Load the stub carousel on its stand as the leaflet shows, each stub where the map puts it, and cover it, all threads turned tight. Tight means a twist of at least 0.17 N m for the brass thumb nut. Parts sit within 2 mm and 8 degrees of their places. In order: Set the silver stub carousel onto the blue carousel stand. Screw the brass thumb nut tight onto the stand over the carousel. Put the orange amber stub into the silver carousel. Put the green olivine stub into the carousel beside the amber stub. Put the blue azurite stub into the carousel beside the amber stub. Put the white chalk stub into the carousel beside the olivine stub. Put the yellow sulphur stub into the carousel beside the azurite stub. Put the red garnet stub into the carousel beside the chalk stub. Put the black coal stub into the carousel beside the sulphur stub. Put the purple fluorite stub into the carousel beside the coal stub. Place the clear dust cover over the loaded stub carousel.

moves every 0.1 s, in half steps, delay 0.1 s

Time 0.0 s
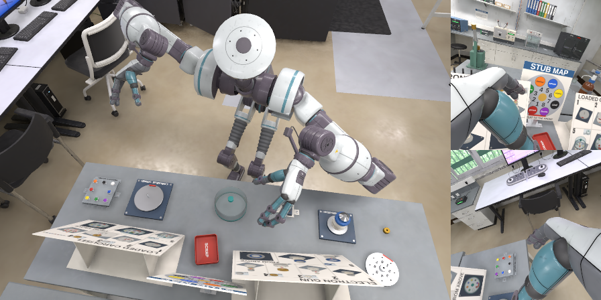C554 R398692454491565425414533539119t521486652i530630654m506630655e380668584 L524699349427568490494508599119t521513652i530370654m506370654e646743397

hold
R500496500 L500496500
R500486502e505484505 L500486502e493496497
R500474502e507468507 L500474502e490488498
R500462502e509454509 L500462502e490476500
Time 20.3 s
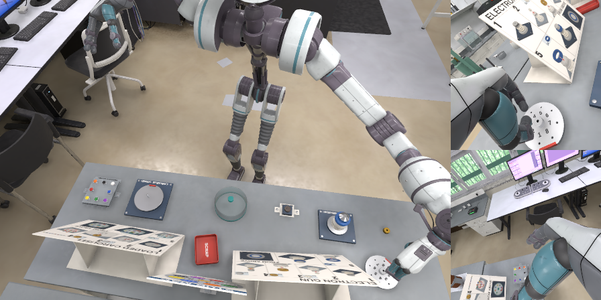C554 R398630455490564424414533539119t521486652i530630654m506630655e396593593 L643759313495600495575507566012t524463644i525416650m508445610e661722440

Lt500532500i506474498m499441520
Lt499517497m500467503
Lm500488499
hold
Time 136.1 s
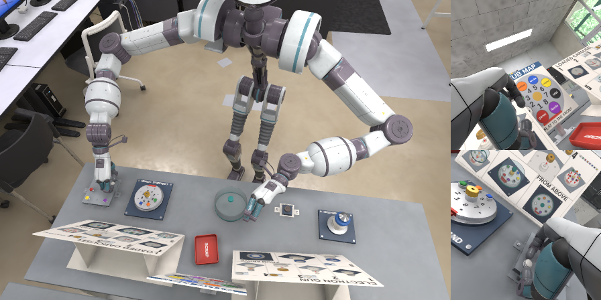C554 R367773405500600493496493400008t524537633i526577636m509554593e364694545 L516735347456565437537576553015t524466633i526417636m509446593e659714430

Rt500502500i500495500
Rt500498500i500499500
Rt501503498i501496497m500500499
Rt501508496i501492495m500499496
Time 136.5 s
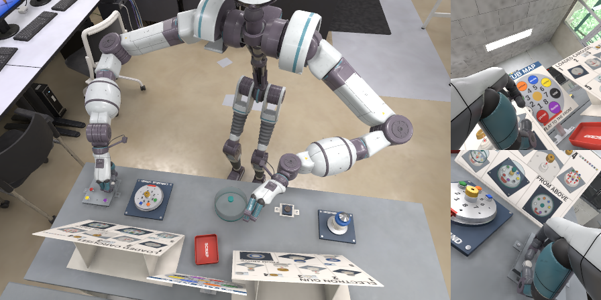C554 R367773404500600493496493400005t524539633i527574635m509554593e364694545 L516735346456565437537576553015t524466633i526417636m509446593e659714430

Rt502512495i502488494
R500500502i502489495m500500496
R500482502t501512496i502488495m500500496
R502460500500498500500i502487494m500500496
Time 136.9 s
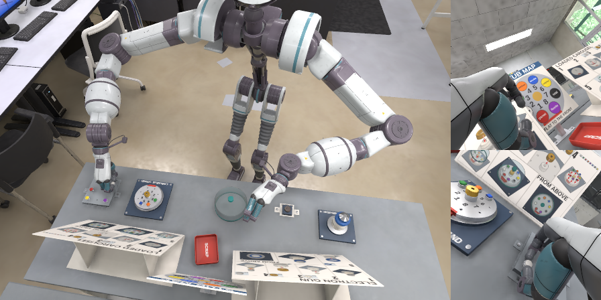C554 R367773404500600493496493400002t524540632i527573634m509554588e364694545 L516735346456565437537576553015t524466633i526417636m509446593e659714430

R519432495500492500500m500500496
R541424490500482500500e495476493
R564446482500470500500m500500496e497484480
R577478476502464500500e501500467
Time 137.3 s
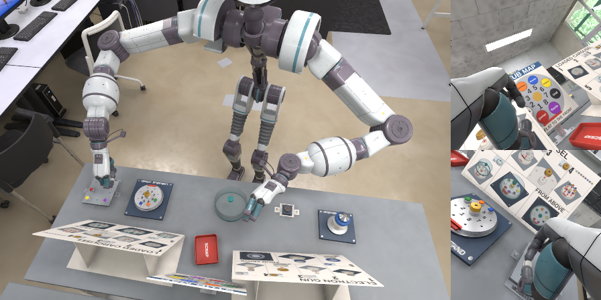C554 R373760403500600493505493400002t524540633i527572635m509554583e363689544 L516735347456564437537577553015t524466633i526417636m509446593e659714430

R585500475502460500500m500501497e504514459
R585502475502460500500e505516455
R587500476502460498500e507516452
R587498476502460498500m500501499e508518448
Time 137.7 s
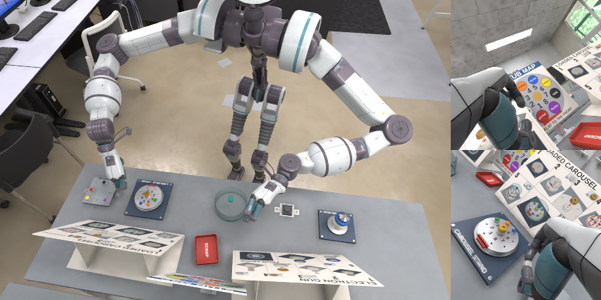C554 R389759399501600494530494405003t524540633i527572635m509555580e364691538 L516736346457565437537576553015t524466633i526417636m509446593e659714430

R587500476502460498500e510520446
R585502475502460500500e513522443
R583500473500462500500e515520441
R581502475502464498500e517518439
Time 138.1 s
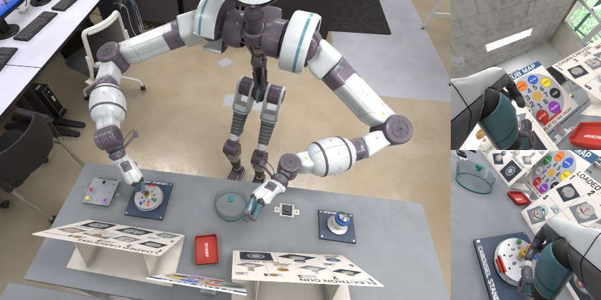C554 R407759394502600495556495417003t524540633i527572635m509556579e366695527 L516735347457565437537576553015t524466633i526417636m509446593e659714430

R568516483502470498500
R547520487500478500500
R523520494500488500500
hold
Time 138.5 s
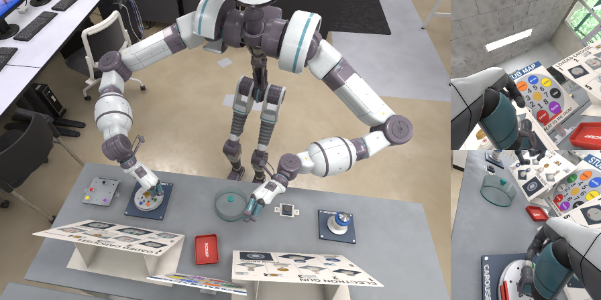C554 R422762390503600496574495433003t524540633i527572635m509556579e370700515 L516735346457565437537576553015t524466633i526417636m509446593e659714430

hold
hold
hold
R500504500
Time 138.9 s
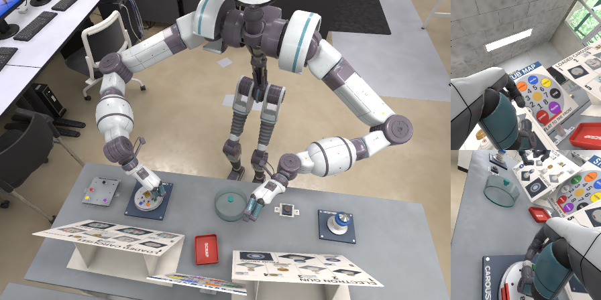C554 R422762390504600496574495433003t524540633i527572635m509556579e370700515 L516735346457565437537576553015t524466633i526417636m509446593e659714430

R500510502
R500512502
R500512500
R500512500
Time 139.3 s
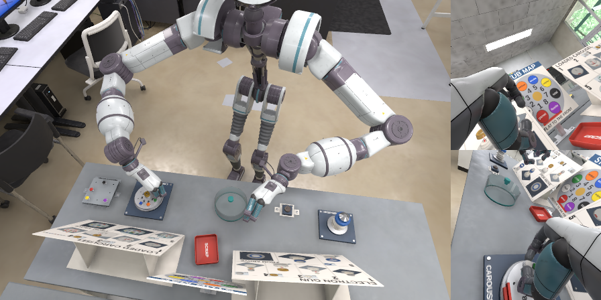C554 R422764390504600496574495433003t524540633i527572635m509556579e370701515 L516735346456565437537576553015t524466633i526417636m509446593e659714430

R500512500
R500512500
R500512500
R500512500
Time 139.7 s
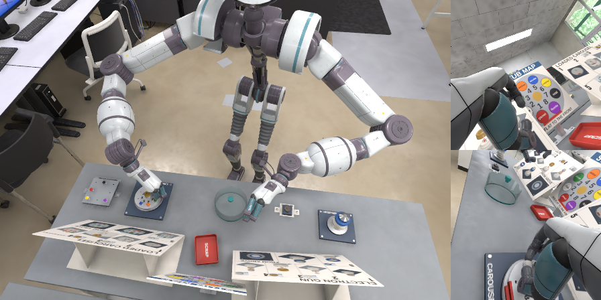C554 R422766390504600496574495433003t524540633i527572635m509556579e370702515 L516735346456565437537576553015t524466633i526417636m509446593e659714430

R500512500
R500512502
hold
hold
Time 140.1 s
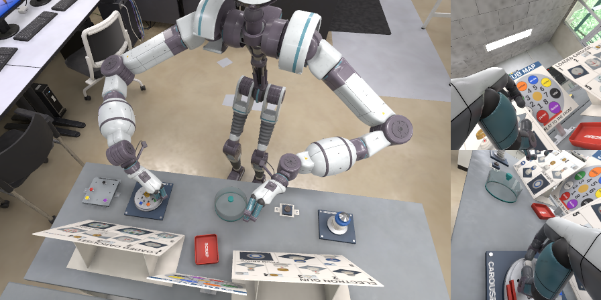C554 R422769390504600496574495433003t524540633i527573635m509556579e371703515 L516735346457565437537576553015t524466633i526417636m509446593e659714430

hold
Rt501507497i501492496
R498502502502498500500t500501499i500498499
R498502502502496500500t500499500i500501500
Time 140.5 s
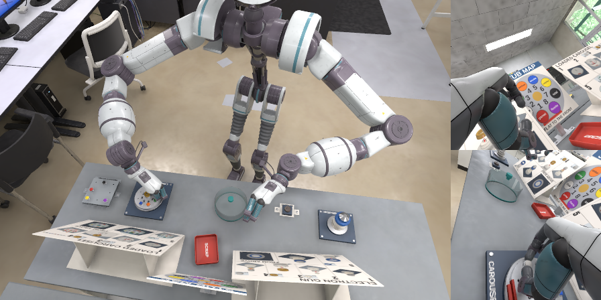C554 R422769390504600496574495433003t524541633i527573635m509556579e371703515 L516735346456565437537576553015t524466633i526417636m509446593e659714430

R500500500500496500500
R500500500t500498500i500501500
R500498500500498500500i500501500
R500482500500498500500t500495500i499504499
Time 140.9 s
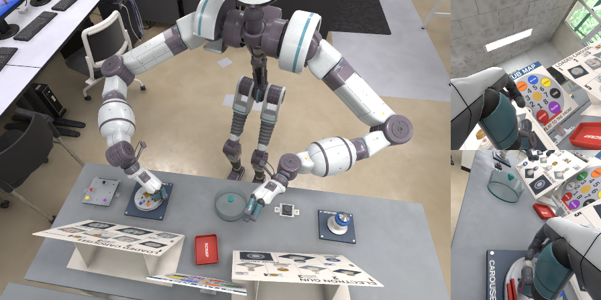C554 R422769390504600497575495435005t523539632i527574636m509556579e371703515 L516735346456565437537576553015t524466633i526417636m509446593e659714430

R496464499i499508499m500499506
R469452499500504500500i499506500m500498509e489474508
R439456499500508500500t501500501m500498509e486472514
R411474498500510500500m500500507e489478520
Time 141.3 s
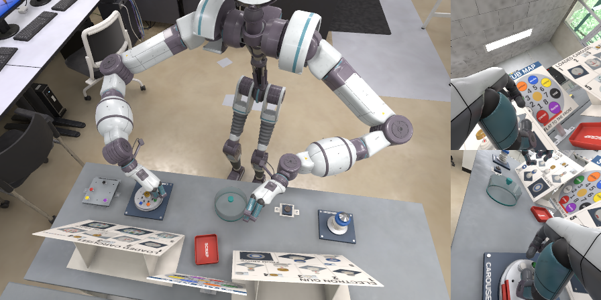C554 R418761390503600496575495434013t523535632i526582635m509554586e369699516 L516735346456565437537576553015t524466633i526417636m509446593e659714430

R398492498500512498500m500501505e493490517
R392502497500514498500i500499500e494492515
R392504497500514500500
R394498494500514502500
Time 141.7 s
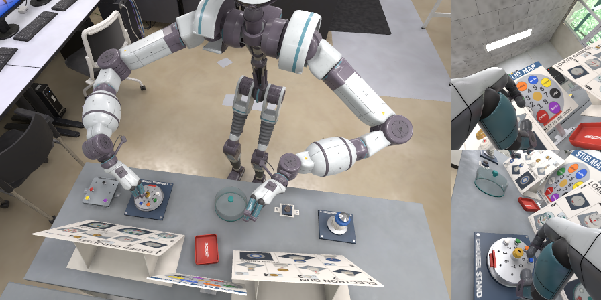C554 R399760389504600496569494428012t524535633i526582635m509555592e368697519 L516736347456565437537576553015t524466633i526417636m509446593e659714430

R396500496500514502500
R396500496500512500500
R394502496498512500500e499494494
R394500494498514500500e500490490
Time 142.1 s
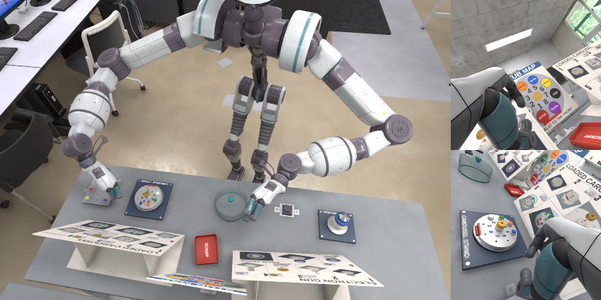C554 R377759388504600496562494422012t524535633i526581635m509555592e368697519 L516735346456565437537576553015t524466633i526417636m509446593e659714430

R392500497500514502500e501494484
R394504496500514502500e505498477
R402512497500514502500e506500473
R429524497
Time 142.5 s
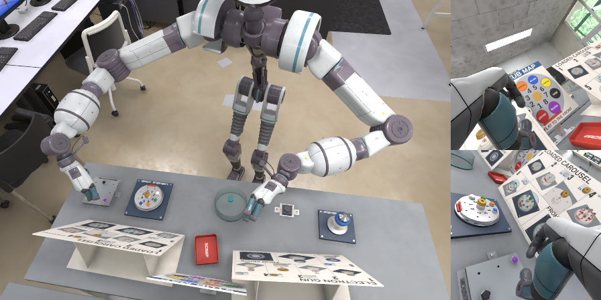C554 R352760387504600495553493416012t524535633i526581635m509555592e369696514 L516736347457565437537576553015t524466633i526417636m509446593e659714430

R462540500500504502500
R486536500
hold
hold
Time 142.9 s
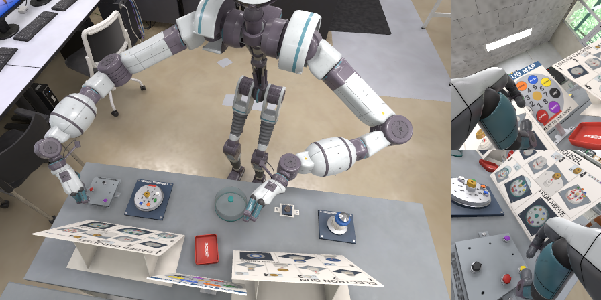C554 R344766387504600494551493414012t524535633i526581635m509555592e370698511 L516736346457565437537576553015t524466633i526417636m509446593e659714430

hold
R498514498
R495528497
R497536496
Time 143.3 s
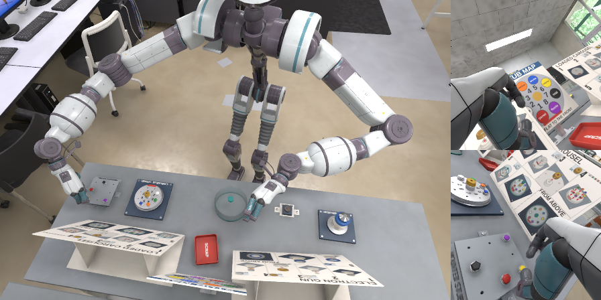C554 R344766387503600494551493414012t524535633i526581635m509555592e370699511 L516735347456564437537576553015t524466633i526417636m509446593e659714430

R498532498
R500522500
R500514502
hold
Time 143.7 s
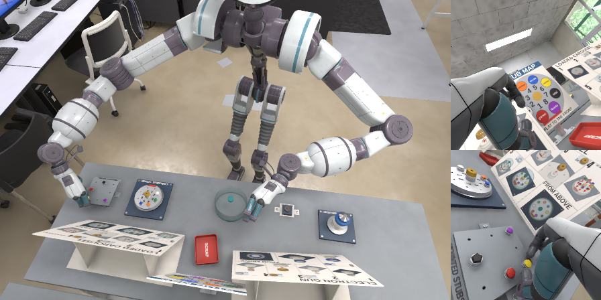C554 R343773386504600494551493414012t524536633i526581635m509555592e372702509 L516735346457565437537576553015t524466633i526417636m509446593e659714430

hold
Rt500500501i500498500
Rt500503501i500495500
hold
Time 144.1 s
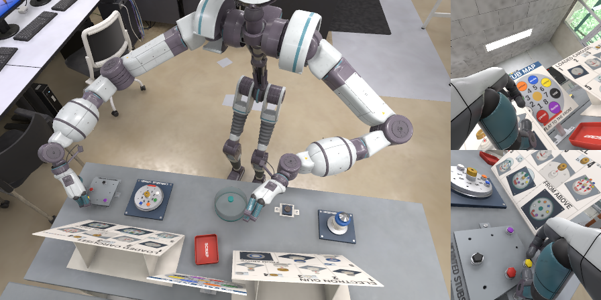C554 R343773386503600494551494414011t524536633i526580635m509555592e372702509 L516735347456565437537576553015t524466633i526417636m509446593e659714430

Ri500495500
Rt500502500i500495500
Ri500501500
Rt501503500i500502500
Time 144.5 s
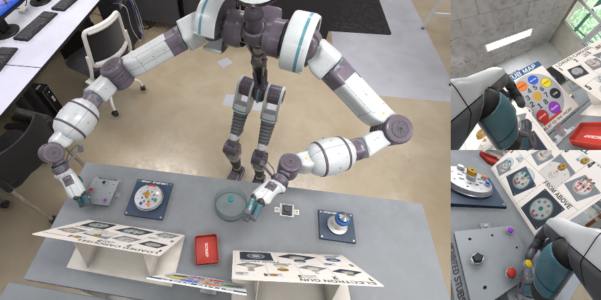C554 R343773386503600494551494414005t524539633i527574635m509555592e372702509 L516735347456565437537576553015t524466633i526417636m509446593e659714430

Rt501503499i501496498m500500499
Rt501507497i502490496m500499496
Rt501510495i502486494
R500502500m500500496
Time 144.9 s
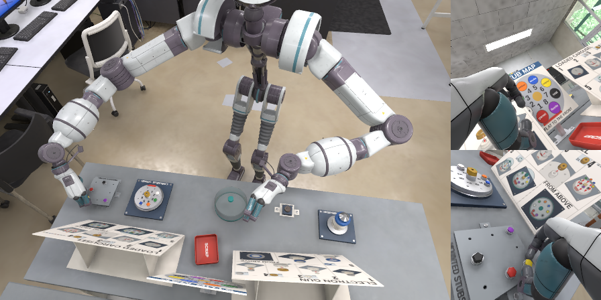C554 R343773386503600494551493414003t524541632i527574634m509554590e372702509 L516735347456565437537576553015t524466633i526417636m509446593e659714430

R500484500t501511496i502487495m500500496
R502462500500502500500m500500496
R516434500500508500500t502512495m500500496e479466534
R538424498500516500500e473460551
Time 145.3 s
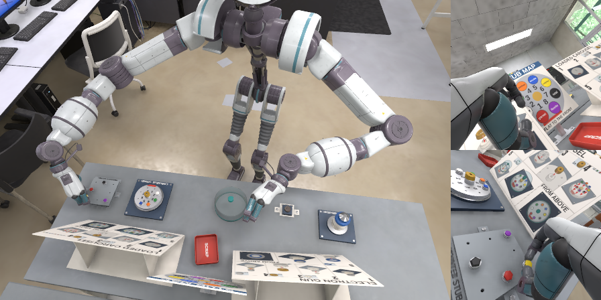C554 R344768386503600494549494413002t524540633i527572635m509554585e371700510 L516735346456565437537576553015t524466633i526417636m509446593e659714430

R563446500500526500500m500500496e475468563
R583476499500534500500
R591496498500538500500
R592500496498538500500i503488493m500501498
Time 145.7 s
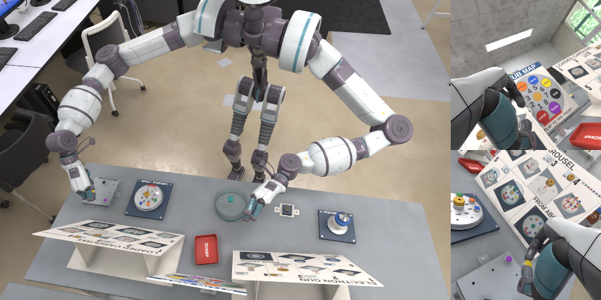C554 R358759386501600495531495405002t524540633i527572635m509554581e366693521 L516735347456564437537576553015t524466633i526417636m509446593e659714430

R593500498498538500500
R593500498498538498500
R591500498500538498500
R593500498500538500500
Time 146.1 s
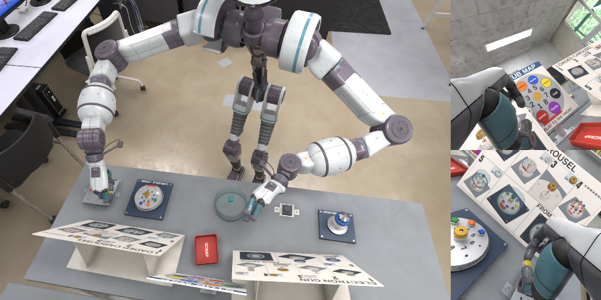C554 R377759386500600494503494400003t524541633i529572635m509555579e365692527 L516735346456564437537576553015t524466633i526417636m509446593e659714430

R593500498500538500500e507516483
R587502497500538500500e510520474
R570512497500530500500
R550526498500520502500
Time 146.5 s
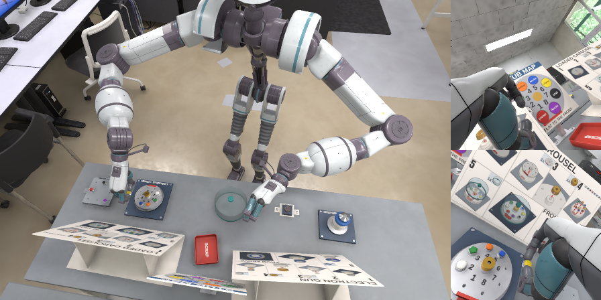C554 R397760385499600494475494403003t524541633i529572635m509555579e367696523 L516735346456565437537576553015t524466633i526417636m509446593e659714430

R524520498500510502500
hold
hold
R500502502
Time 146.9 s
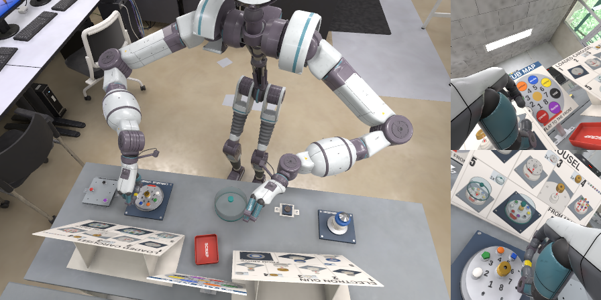C554 R400762385498600495470494405003t524541633i529572635m509555579e368699521 L516735346456565437537576553015t524466633i526417636m509446593e659714430

hold
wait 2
R500502500
hold
hold
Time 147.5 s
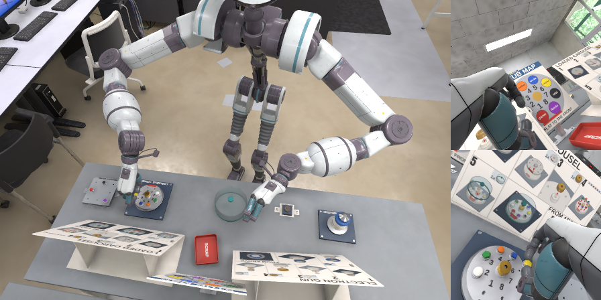C554 R401762385498600495471494405003t524541633i529572635m509555579e368699521 L516735346456565437537576553015t524466633i526417636m509446593e659714430

hold
R500502500
R498508500
R498512500
R498512498
R500512498
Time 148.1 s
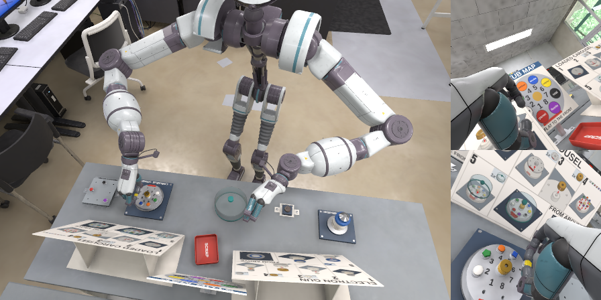C554 R400764385498600495471494405003t524541633i529572635m509555579e368700522 L516735346456565437537576553015t524466633i526417636m509446593e659714430

R500512500
R500512502
R500510500
R500512500
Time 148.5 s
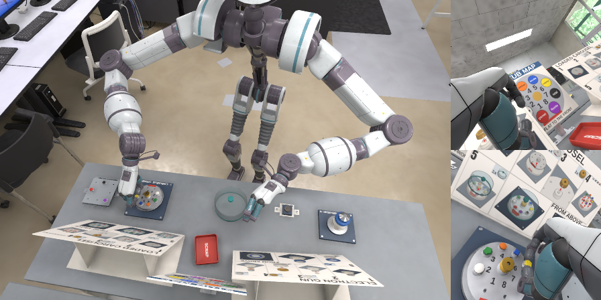C554 R400766385498600495471494405003t524541633i529572635m509555579e368701521 L516735346456565437537576553015t524466633i526417636m509446593e659714430

R500512500t503512494m500501499
R500512500
R500512500
hold
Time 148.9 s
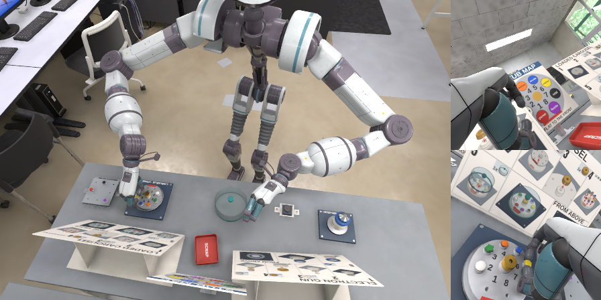C554 R400769385498600495471494405003t525541633i529572635m509556578e369702521 L516735346456565437537576553015t524466633i526417636m509446593e659714430

R502504500
hold
hold
Rt502510496i500490495
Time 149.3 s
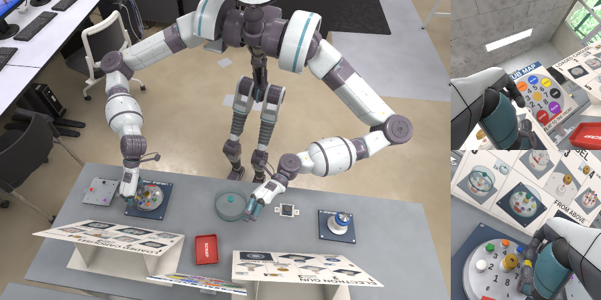C554 R400769385498600495471494405003t525540632i529572635m509556578e369702521 L516735347456565437537576553015t524466633i526417636m509446593e659714430

R500504500502498500500t501504499i500496498
R500504500502496500500t500499500i501500500
R500504500500496500500i501501500
Rt500499500
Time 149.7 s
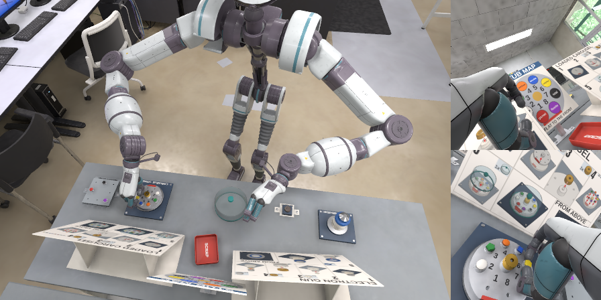C554 R400769385498600495472495404005t525539633i529573635m509556578e369702521 L516735346456565437537576553015t524466633i526417636m509446593e659714430

R500500500500498500500t500499500i500501500
R500484500t500497500i500503500
R494466501t500494501i499508500m500499503e492478503
R469452507500502500500i498507500m500498508e486468514
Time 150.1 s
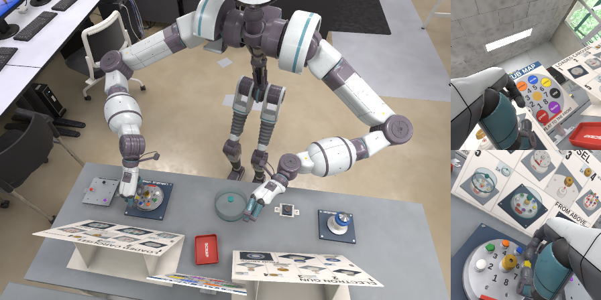C554 R400766385498600495473495404010t525536633i529577635m509556579e368700522 L516735346456565437537576553015t524466633i526417636m509446593e659714430

R439452513500504500500t500498500m500498509e484466527
R414472521500506498500t499501500i498501500m500499509e485472537
R400488522500508498500t500502500m500500507e488476540
R393500525500510500500e490482538
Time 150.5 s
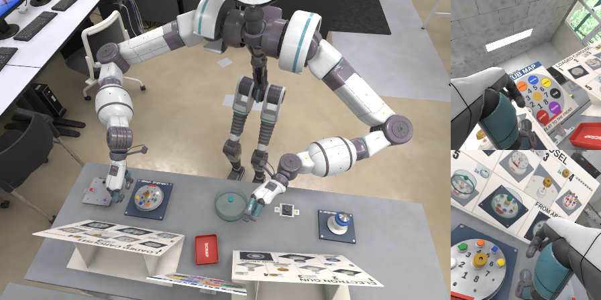C554 R387760388498600495470494405013t524534633i526581635m509554589e366695526 L516735346456564437537576553015t524466633i526417636m509446593e659714430

R392502523498510500500e491484536
R394500523498510500500e493484531
R395498525500510500500
R395502525500508502500
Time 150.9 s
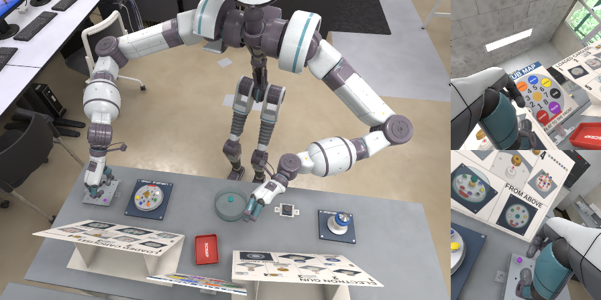C554 R364760393498600494463494407012t524535633i526581635m509554592e364691534 L516735346456564437537576553015t524466633i526417636m509446593e659714430

R400508522498508502500m499500501
R428526517
R457538511500504500500
R483530505
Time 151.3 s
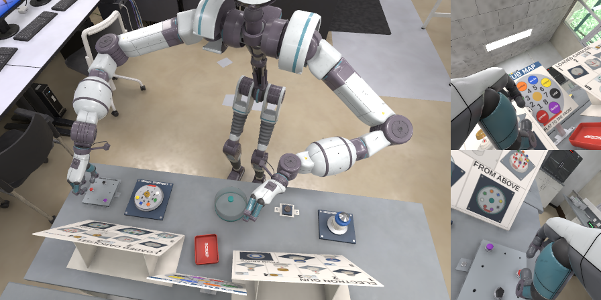C554 R346763397498600494459494409012t524536633i526581635m508554593e363690538 L516735347456565437537576553015t524466633i526417636m509446593e659714430

hold
hold
R500500500
R500504500
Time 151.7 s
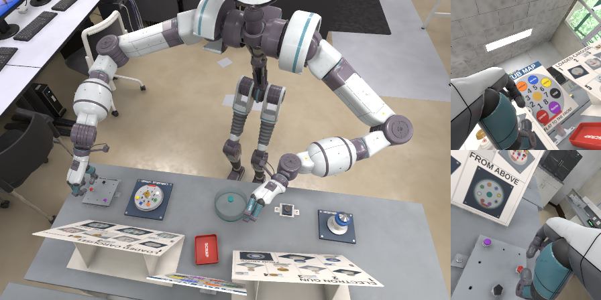C554 R345766397497600494458494409012t525536633i526581635m508554593e364692537 L516735346456565437537576553015t524466633i526417636m509446593e659714430

R500516500
R502528502
R502534502e501506496
R502532500
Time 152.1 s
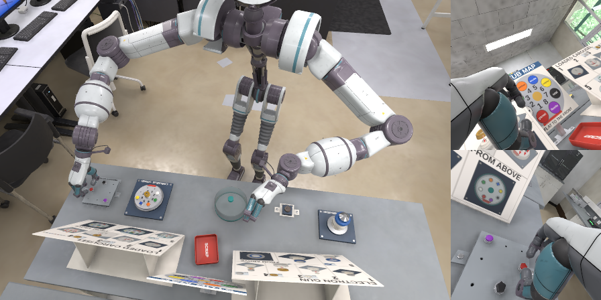C554 R345770397497600494458494409012t525536633i526581635m508554593e364693537 L516735346457565437537576553015t524466633i526417636m509446593e659714430

R500524500
R500514500
R500506500
hold
